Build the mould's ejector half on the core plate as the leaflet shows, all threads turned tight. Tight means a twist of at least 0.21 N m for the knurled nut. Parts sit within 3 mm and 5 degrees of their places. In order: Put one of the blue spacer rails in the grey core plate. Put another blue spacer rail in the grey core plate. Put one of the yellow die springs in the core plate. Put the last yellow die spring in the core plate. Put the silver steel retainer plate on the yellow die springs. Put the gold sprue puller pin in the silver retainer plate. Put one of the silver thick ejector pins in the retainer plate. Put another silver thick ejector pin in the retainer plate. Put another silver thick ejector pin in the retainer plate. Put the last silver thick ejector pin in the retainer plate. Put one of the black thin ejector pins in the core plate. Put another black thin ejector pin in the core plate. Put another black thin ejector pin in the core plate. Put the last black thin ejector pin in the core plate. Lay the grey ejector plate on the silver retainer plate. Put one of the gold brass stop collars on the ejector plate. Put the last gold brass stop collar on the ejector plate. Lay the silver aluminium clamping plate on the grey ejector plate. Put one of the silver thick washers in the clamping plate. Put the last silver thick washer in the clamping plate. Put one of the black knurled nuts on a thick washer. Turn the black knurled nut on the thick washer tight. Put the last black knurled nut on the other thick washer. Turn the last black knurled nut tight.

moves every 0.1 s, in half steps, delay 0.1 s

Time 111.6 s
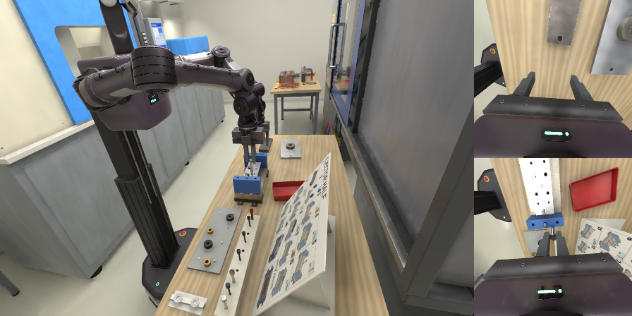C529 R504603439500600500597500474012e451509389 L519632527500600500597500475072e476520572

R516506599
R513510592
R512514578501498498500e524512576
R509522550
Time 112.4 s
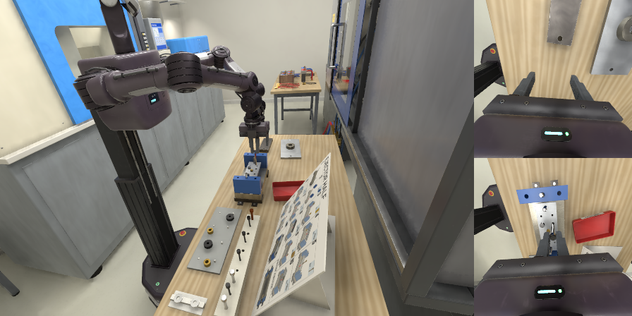C529 R510611466501600501597500475012e462515414 L519632527500600500597500475072e476520572

hold
hold
hold
hold
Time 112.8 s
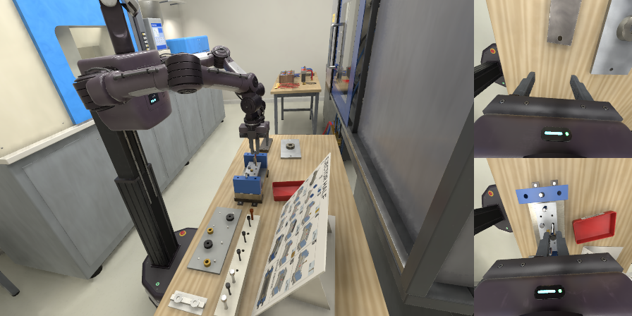C529 R510611466501600501597500475012e462516414 L519632527500600500597500475072e476520572

R497500495
R495500493
hold
hold
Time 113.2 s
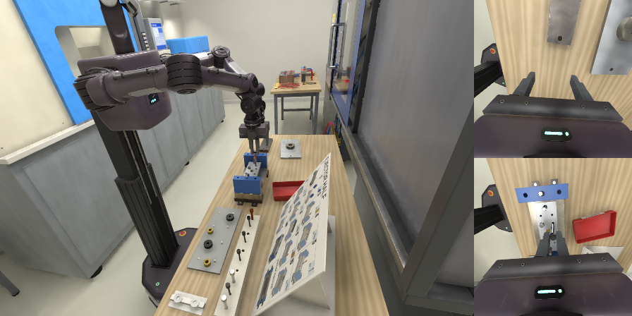C529 R509612465501600501597500475012e462516413 L519632527500600500597500475072e476520572

hold
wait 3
R497506498498500499500
R497512498
R497512500
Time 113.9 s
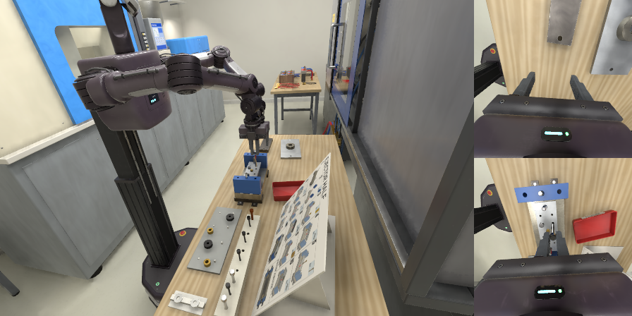C529 R509613465501600500597499475012e462516414 L519632527500600500597500475072e476520572

R497508500
R497506498
R497506498
R497506498
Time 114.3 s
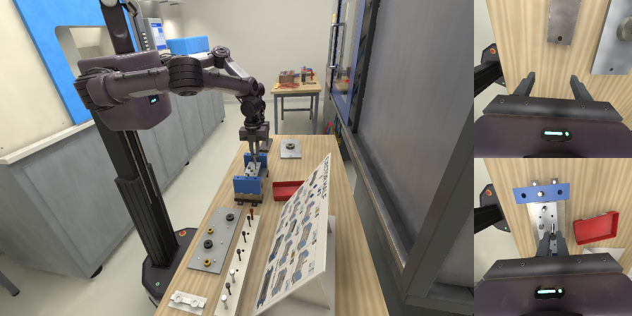C529 R509615466501600500597499475012e462518414 L519632527500600500597500475072e476520572

R497504498
R497502498
hold
hold
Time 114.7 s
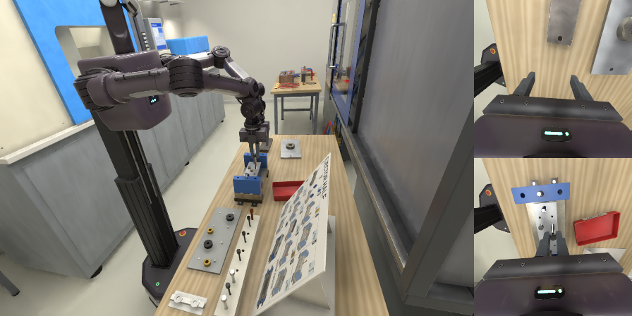C529 R509616466501600500597499475012e462519414 L519632527500600500597500475072e476520572

hold
R497510498
R497522498
R497536500
R497546500
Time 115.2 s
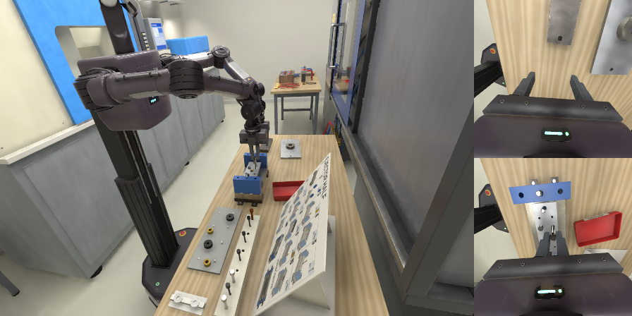C529 R509619466501600500597499475012e462520415 L519632527500600500597500475072e476520572

R496548499
R497542498
R497528498
R497512498
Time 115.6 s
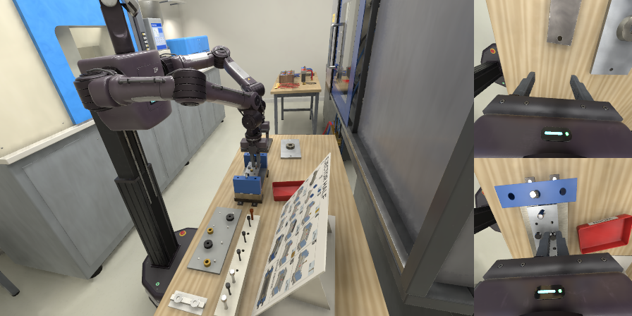C529 R509629466501600500597499475012e462527417 L519632527500600500597500475072e476520572

R498502499
hold
R496500499
hold
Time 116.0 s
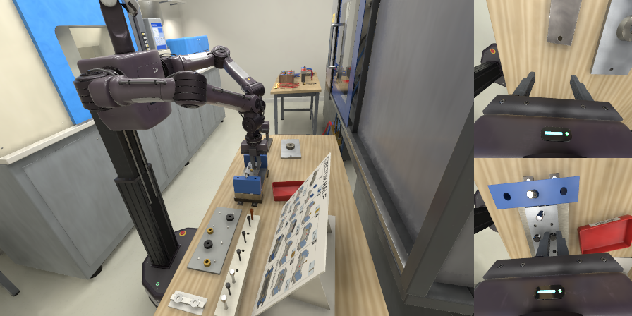C529 R509631466501600500597499475012e463528417 L519632527500600500597500475072e476520572

R496500499500500500514
hold
hold
hold
hold
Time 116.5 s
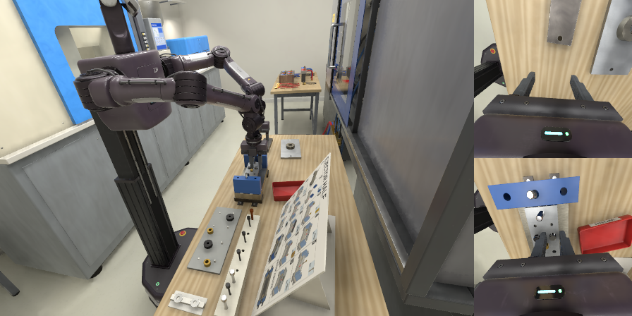C529 R509631466501600500597499475026e463528417 L519632527500600500597500475072e476520572

hold
R497498498
R497484498
R497468495
R495450483e500464484
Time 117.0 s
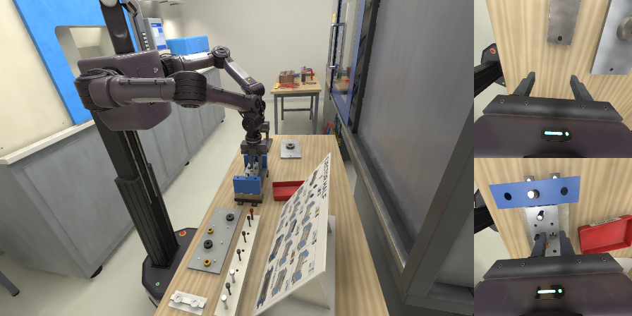C529 R509630466501600500597499475026e462527417 L519632527500600500597500475072e476520572

R489440466e493460467
R484446439e486468443
R481458418e479472433
R478468406e474474430
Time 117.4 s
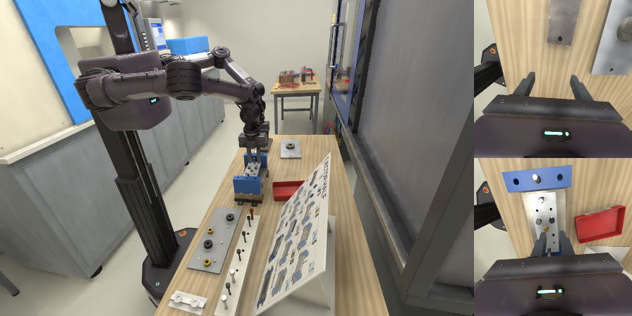C529 R508619458501600500597499475026e461519408 L519632527500600500597500476072e476520572

R476478402e468480428
R477486400
R476496399499502502500
R476504399
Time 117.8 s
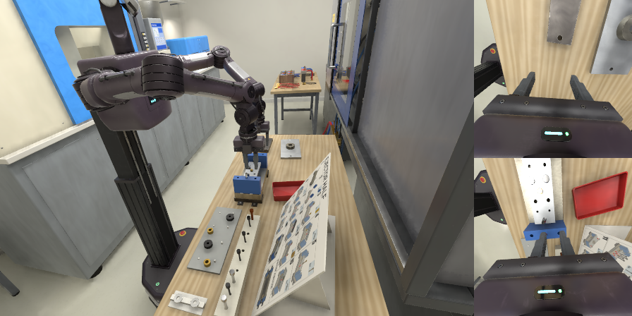C529 R503613437501600500597499475026e453514390 L519632527500600500597500475072e476520572

R477508400
R476512399e457500448
R476512399e460496458
R477514400500502500500
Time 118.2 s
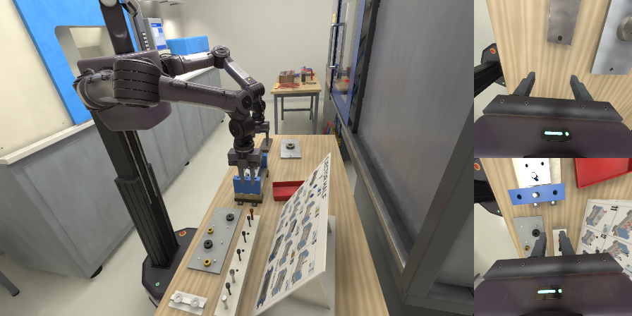C529 R498615415501600500597499474026e442514377 L519632527500600500597500476072e476520572

R477514400
R477512400
R477512400
R476514399
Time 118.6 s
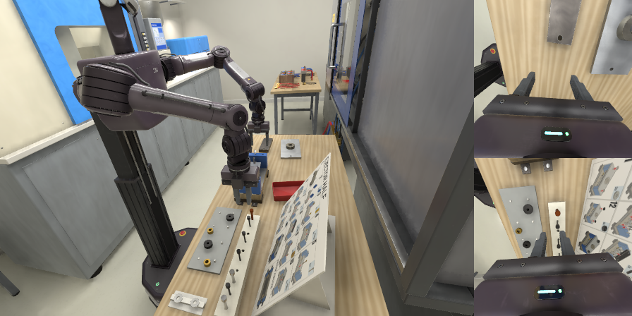C529 R494618392501600500596500474026e432514367 L519632527500600500597500475072e476520572

R476512402
R476512402e471518482
R479514401500502500500e474528482
R477514403e482522488
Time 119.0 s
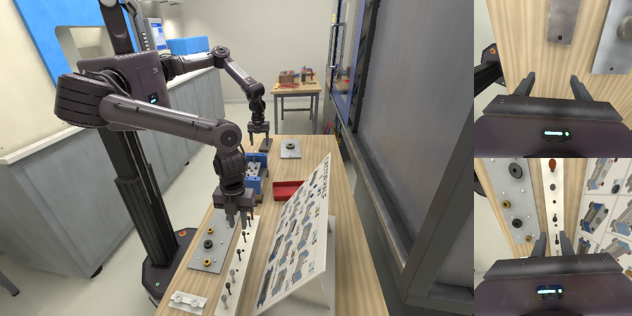C529 R489622369500600500596500474026e423517361 L519632527500600500597500475072e476521572

R476514405e491514495
R481520421e497528498
R486526440
R489534466
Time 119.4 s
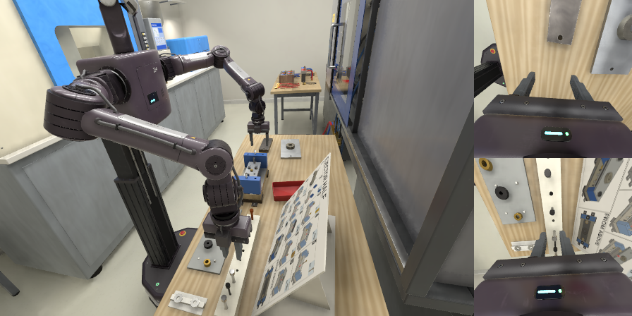C529 R485626349500600501596500473026e418522359 L519632527500600500597500475072e476520572

R496534489
R498526499
R498514503
R498506503
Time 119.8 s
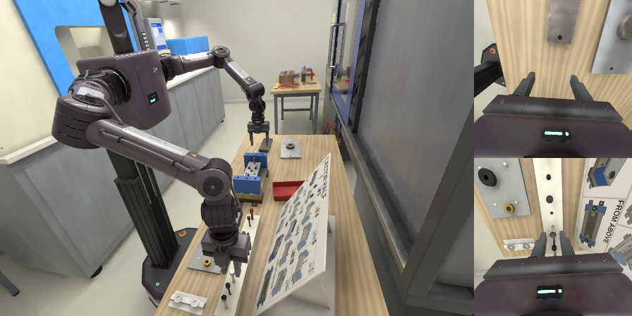C529 R484633344500600500596500473026e420526360 L519632527500600500597500475072e476520572

hold
hold
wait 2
R499496504
R499496507
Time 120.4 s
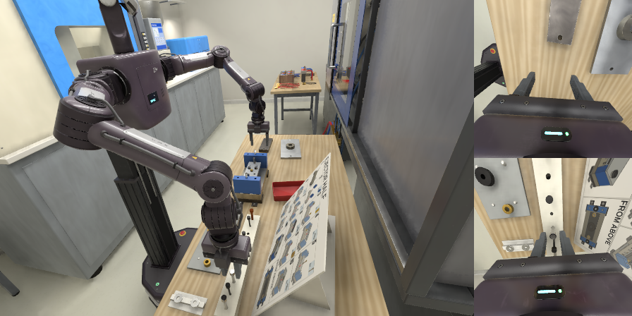C529 R484634344500600500596500473026e420527360 L519632527500600500597500475072e476520572

hold
hold
hold
R499498502500500500474
hold
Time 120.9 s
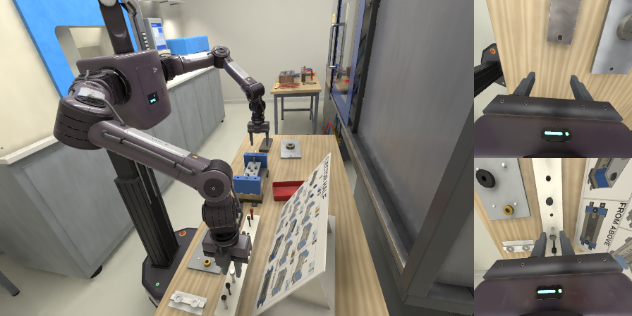C529 R484634344500600500596500473026e420527360 L519632527500600500597500475072e476520572

hold
hold
hold
hold
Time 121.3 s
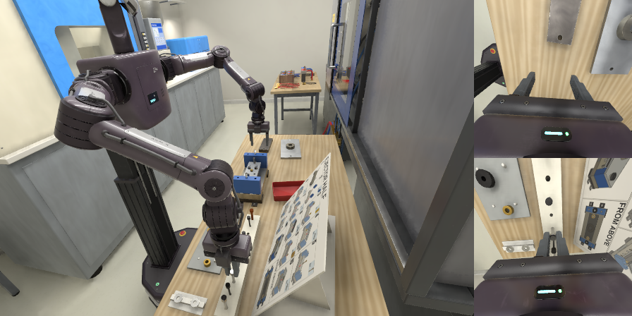C529 R484634344500600500596500473012e420527360 L519632527500600500597500475072e476520572

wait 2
R496480502
R498460503
R498434506
R497414510
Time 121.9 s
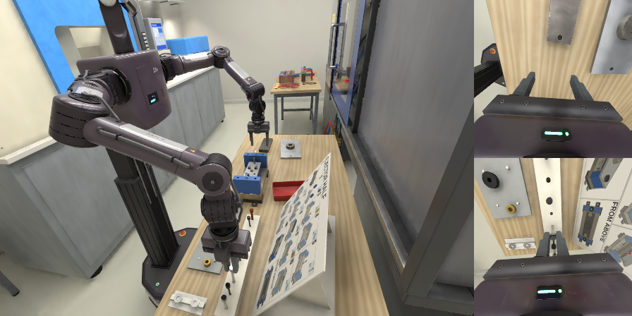C529 R484629344500600500596500473012e419525359 L519632527500600500597500475072e476520572

R502418532
R505436558
R508456583e511478506
R512470601
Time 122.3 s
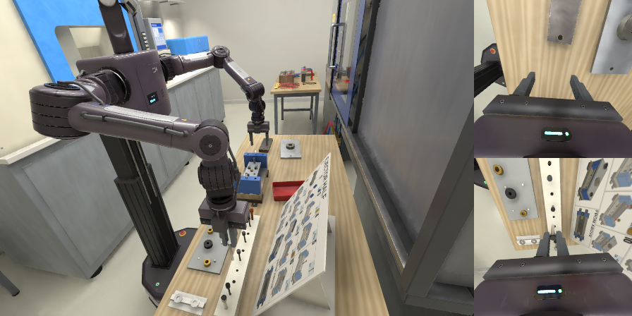C529 R485613353501600500596499473012e414519357 L519632527500600500597500476072e476520572

R512478607
R511480608
R511478608
R513476610501498498500e546474526
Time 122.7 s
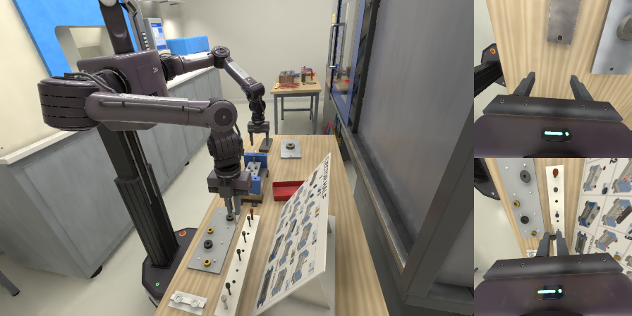C529 R488608377500600500596500473012e418517359 L519632527500600500597500475072e476520572

R514478608e551468533
R512478607e554470538
R511478608e558474543
R512478607e558480546
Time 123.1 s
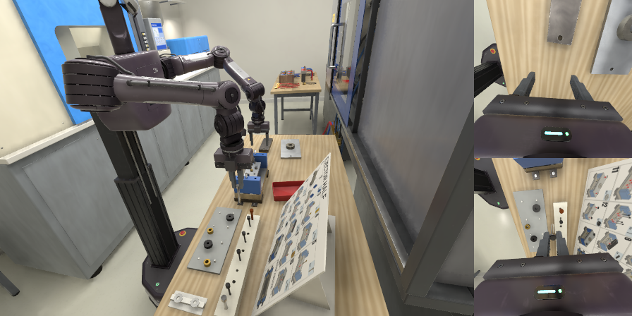C529 R491603401501600500596499474012e428511365 L519632527500600500597500475072e476520572

R512478607e557478553
R511478606e557474560
R511480606500498500500e554480564
R512486607501498498500e553492565
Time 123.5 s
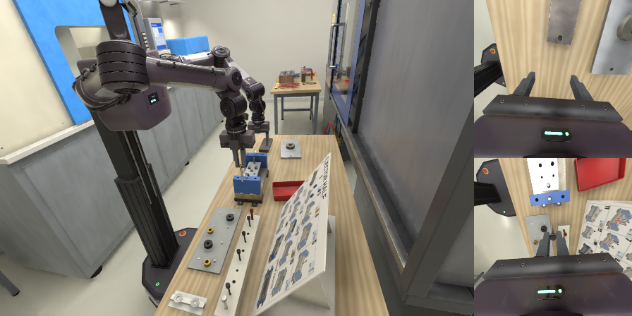C529 R495599424501600500596499474012e440505376 L519632527500600500597500475072e476520572

R512498604e552504567
R511514598e551514571
R510532590e546524570
R507542577501498498500e540530565
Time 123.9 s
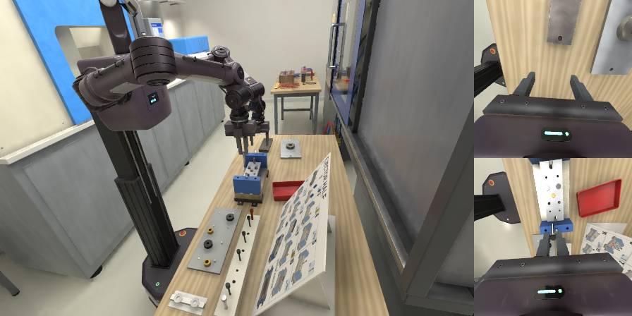C529 R498600448501600500597499474012e451505391 L519632527500600500597500475072e476520572

R505542552e528530548
R502538527e518526532
R497530508
R496518499
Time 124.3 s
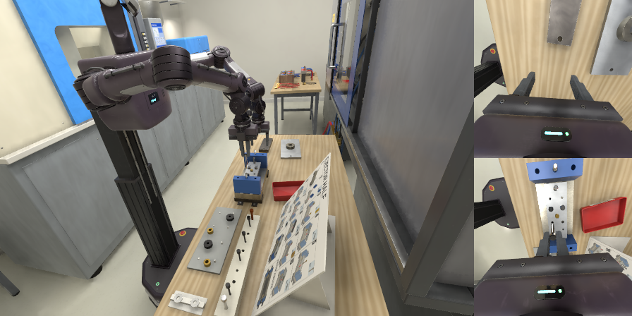C529 R499609458501600500597499475012e457511402 L519633527500600500597500475072e476520572

R497508498
hold
hold
R497498498
